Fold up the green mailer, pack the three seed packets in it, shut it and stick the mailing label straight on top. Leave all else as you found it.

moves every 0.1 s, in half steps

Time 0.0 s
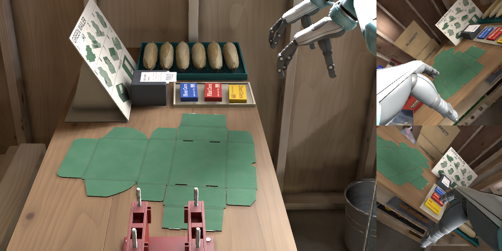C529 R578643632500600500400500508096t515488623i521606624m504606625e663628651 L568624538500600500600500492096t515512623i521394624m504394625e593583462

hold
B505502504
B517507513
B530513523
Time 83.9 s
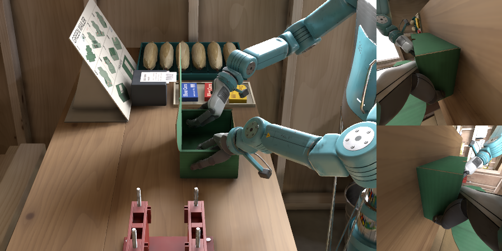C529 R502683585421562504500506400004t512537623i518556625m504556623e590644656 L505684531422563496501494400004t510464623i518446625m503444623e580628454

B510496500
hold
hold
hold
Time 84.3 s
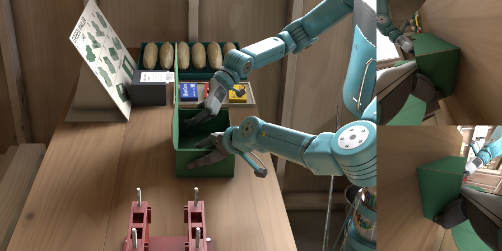C529 R500683586421562504500506400004t512537623i518556625m504556623e587644657 L502684532422562496501494400004t510464623i518446625m503444623e578628455

hold
hold
R500500500500500500500 L500500500500500500500
Le513518503
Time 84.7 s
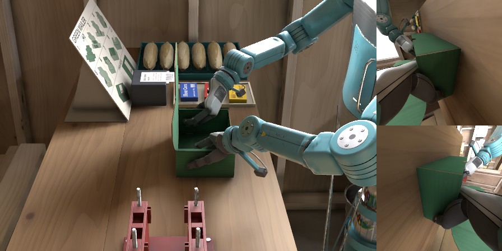C529 R500683586421562504500506400004t512537623i518556625m504556623e588644657 L502684532422563495501494400004t510464623i518445625m503444623e578628455

Le525536507
Rt503521491m500496498 Le530544510
Le532546514
Le534546518
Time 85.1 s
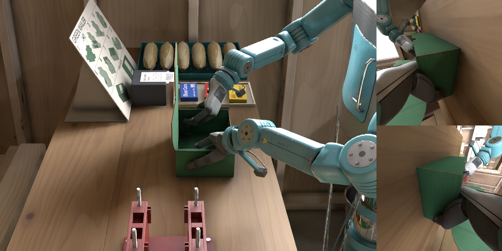C529 R500683586421562504500506400004t512537623i518556625m504556623e588644657 L502684532422563496501494400004t510464623i518446625m503444623e583636456

Le533548523
Le534548528
Le536550535
Le537548541
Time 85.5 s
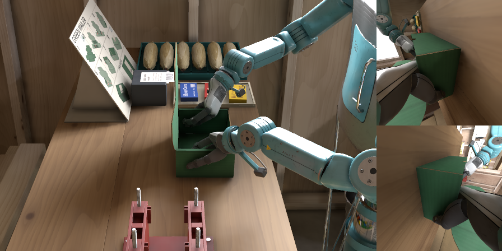C529 R500683586421562504500506400004t512537623i518556625m504556623e588644657 L502684532422563496501494400004t510464623i518446625m503444623e591646462

Le536548548
Le534544551
hold
Le509510515
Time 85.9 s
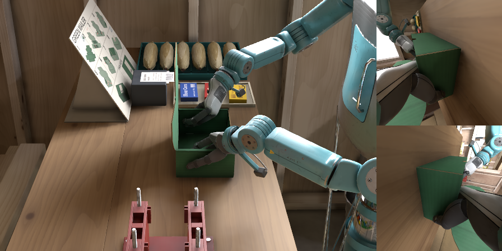C529 R500683586421562504500506400004t512537623i518556625m504556623e588644657 L502684532422563496501494400004t510464623i518445625m503444623e597654471

hold
hold
R498504499503500500500t502521491
R498508499504500501500 Lt502485495i502514494m501500500
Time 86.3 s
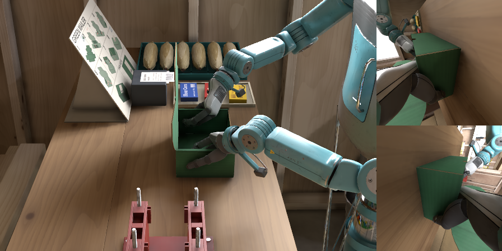C529 R500683586421561504500507400004t511537623i518556625m504556623e588644657 L502684532422563495501494400005t510464623i518446625m503444623e597655472

R500510500506500499500 L500498500t500495499i501504499m501500500
R500512500506500499500 L499496502t500501500i499500500m500499500
R500514500 L499492502i499499500m499499500
R500514500504500498500 L500486500i499500500m499500500
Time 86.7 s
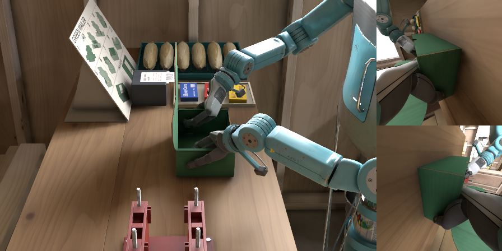C529 R500684586421561505500509400004t511536623i518555625m504556622e587645656 L503683532422563496501494400009t511467624i517444625m503443623e597655472

L507476498m500499500
L511464496500502503500t499501499i500498499m500497500
L512456494t501508500i500487500m500490501
L507450491501502498500t503503500i501492499m500496501
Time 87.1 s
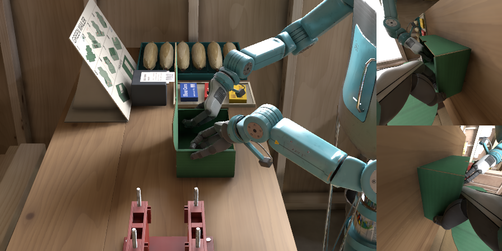C529 R500684586421561506500509400004t511536623i518555625m504556622e587645656 L505675531421562496500494400019t511471623i517436625m503437623e598654469

L499450482501504493500t503506501i503491500m500493502
L494454475503506490500t503503501i503497500m501495501
L490456470504508485500t502508501i502493501m501490501
L487456467503510482500t501503500i501498500m501497500
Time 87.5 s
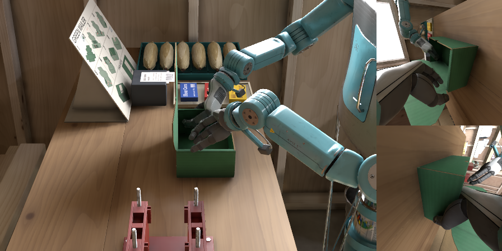C529 R500684586421561506500509400004t511536623i518555625m504556622e587645656 L504665526427568502494496400033t514477624i520429625m504429625e593648463

L484458465505512481500t501506500i501494500m500494500
L483460467506514479500t501502500i501498500m500499500
L481460473505516481500t501507500i500493500m500493500
L480462480503518482500t500503500i500498500m500498500
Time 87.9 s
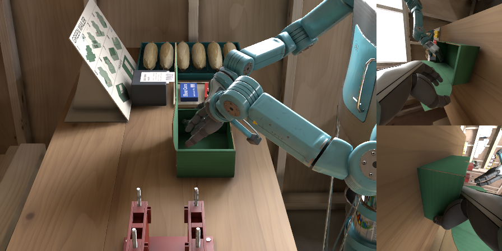C529 R500684586421561506500509400004t511536623i518555625m504556622e587645656 L501656520438577511483501401043t515482624i521424625m504424625e585640459

L480464487501520483500t500507500i500494500m500493500
L475466493499524484500t500502500i500498500m500498500
L470468497499532489500t500505500i500495500m500495500
L468470498497536490500t500502500i500498500m500498500
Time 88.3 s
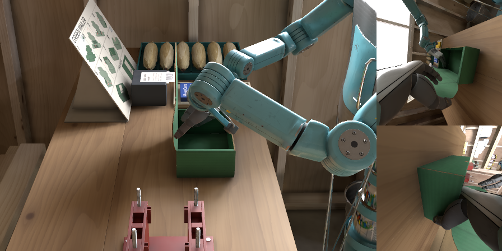C529 R500684586421561506500509400004t511536623i518555625m504556622e587645656 L497649519449583523464503407052t515487624i521419625m504419625e573631463

L467476500495536491500t500504500i500496500m500496500
L470484507493536492500
L477492530495528494500
L485498552496516495500
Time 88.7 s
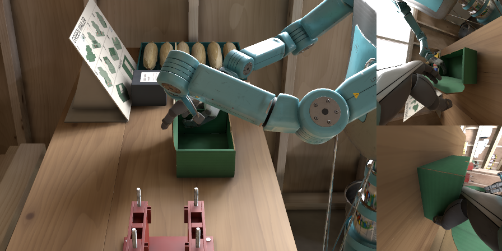C529 R500684586421561506500510400004t511536623i518555625m504556622e587645656 L492646523460586531443503418058t515489624i521417625m504417625e561620473

L494504544498496499500
L503504522500478503500
L511504506501466506500
L513504503504462505500
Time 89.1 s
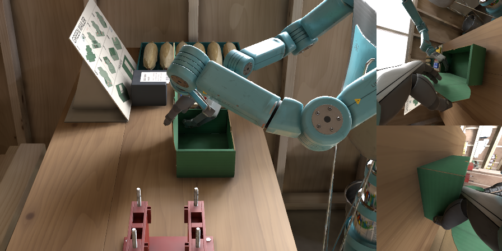C529 R500684586421561506500510400004t511536623i518555625m504556622e587645656 L493647528454585523458502409058t515490624i521417625m504416625e563624473

L512504504503460502500
L510504503502460501500
L509506505501462498500
L509506507501462493500t502500500m499501501
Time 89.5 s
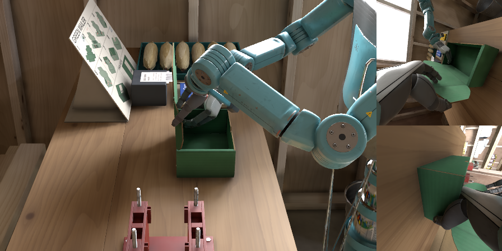C529 R500684586421561506500509400004t511536623i518555625m504556622e587645656 L495647528449585510485503401059t513490624i521417625m505416625e570630468

L508506509500462490500
L507506511499460489500
L507506511500460487500t504500500
L506508512501462486500t504501500i500499500
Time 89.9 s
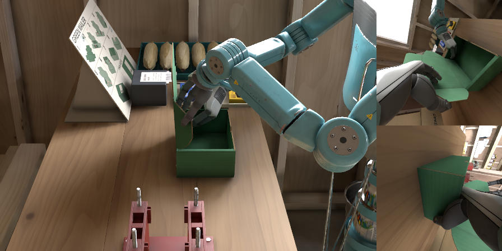C529 R500684586421561506500509400004t511536623i518555625m504556622e587645656 L498647530455589497513503401058t514490624i521417625m504417625e571632468

L506508515503464482500t504501500m499499500
L505508519503464482500t504501500i500498500m499497500
L506508528505462484500i500499500
L505508539505464486500t503501501i500498500m500494500
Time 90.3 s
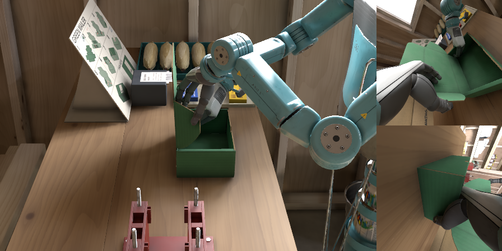C529 R500684586421561506500510400004t511536623i518555625m504556622e587645656 L500648534468594489539503408061t515492624i521415625m504417625e570634473

L504510554503476490500t503502501i500498500m500493500
L501512567m500493500
L496510568500510500500t502501500i500498500m499494500
L492510559499524502500t501501500i500498500m499494500
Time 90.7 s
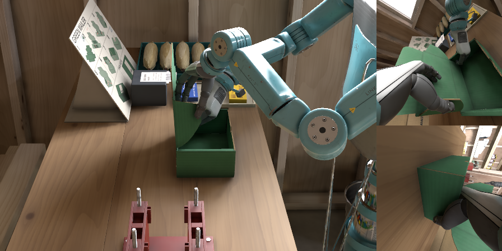C529 R500684586421561506500509400004t511536623i518555625m504556622e587645656 L501650546471595488543502410069t517496625i521413625m504411625e567634482

L489508544498532503500i500498500
Rm500498499 L491506531500530503500t499500500i500501500m500502500
L502506517506514499500t498493500i500504500m501503500
L515506507511494496500t499484500i500510500m501506500
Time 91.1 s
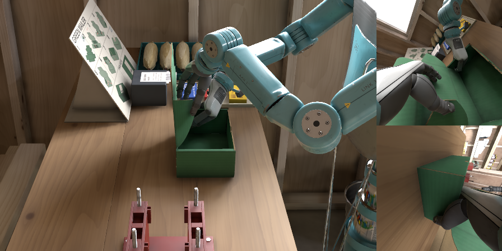C529 R500684586421561506500509400004t511536623i518555625m504556622e587645656 L500651553469595495527504404069t516496624i521415625m504410625e565633486

L526506500516480492500t500474498i500515499m500507499
L534504498519472489500t501478498m500506499
L534506496518470486500t499505500i500495500m500503500
L529508495519470485500t499512501i500492501m500502501e532536497
